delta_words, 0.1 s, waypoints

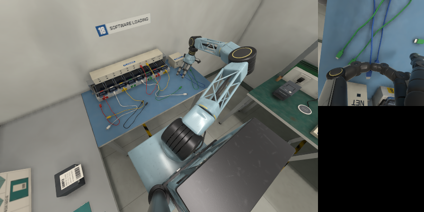R 269 778 906, -10 99 -9, -62 -13 -77, 0, tips 0 -13 158, 30 110 168, 0 7 160, -30 110 168. Base. Camera 1631, 0 85 53, 100 0 0

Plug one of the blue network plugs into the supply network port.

R left 24 down 1 away 24 tipaway 2 cw 10 tipleft 3 open 1t500509495i500497502m500487492r500498501 B500500500
